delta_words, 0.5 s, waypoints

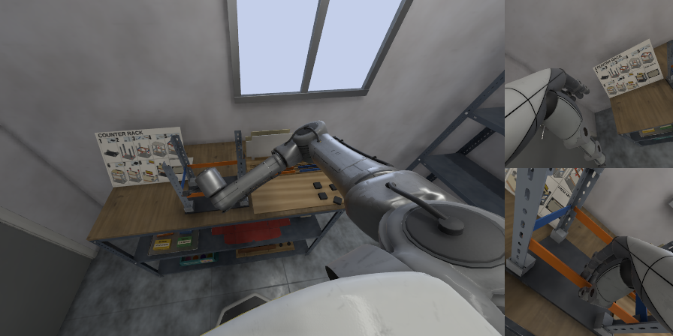R -174 622 434, -1 100 1, -24 -1 97, 13, tips 16 36 134, 26 66 135, 6 65 135, -11 64 132. L -592 167 193, 0 100 0, 39 0 -92, 104, tips 9 10 133, 25 -112 135, 7 -113 135, -11 -113 131. Base. Head -23 47. Camera 1601, 0 73 68, 100 0 0

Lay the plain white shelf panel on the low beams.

R up 20 away 1 open 3t500499500i499501500m500502500r500503500 L right 0 B500500500 E499500
